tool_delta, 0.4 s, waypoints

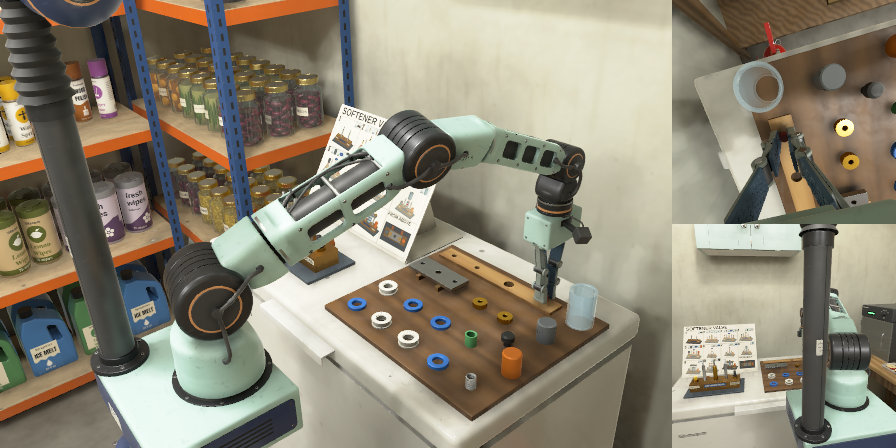R 371 735 1063, 0 100 0, -81 0 -59, 13. Base. Camera 784, -3 46 89, 100 7 0

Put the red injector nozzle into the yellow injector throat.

R455530463500500500487 B500500500
